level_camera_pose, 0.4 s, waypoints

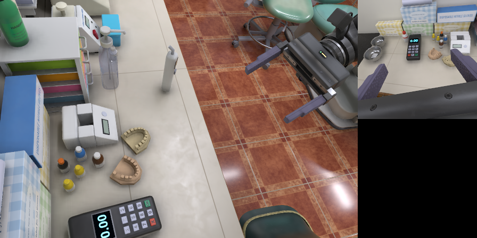R 228 353 307, -80 40 -44, -50 -4 86, 110. Camera 1456, 13 83 54, 99 -15 0
R557588327420540456450496586110

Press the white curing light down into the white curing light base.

R540606358419558494492498600110
